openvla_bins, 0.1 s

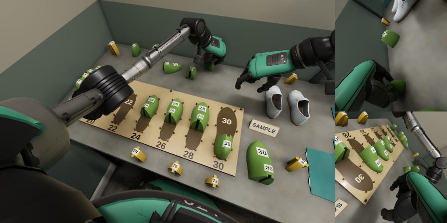R 259 -75 472, 8 37 92, -97 -19 16, 32, tips 15 15 124, 15 78 125, 6 44 74, -10 40 66, -22 39 60. L 192 -213 653, 5 21 98, -100 0 5, 10, tips 15 -29 124, 16 -64 125, 7 -44 66, -10 -40 59, -21 -40 53. Base. Head 20 51. Camera 467, -4 -53 -85

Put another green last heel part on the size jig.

137 115 136 131 126 126 83 128 128 128 128 128 128 128 128 128 128 128 128 128 128 128 128 123 119 128 128 128 0 128 128 128 128 128 128 128 128 128 128 128 128 128 128 128 128 128 128 128 128
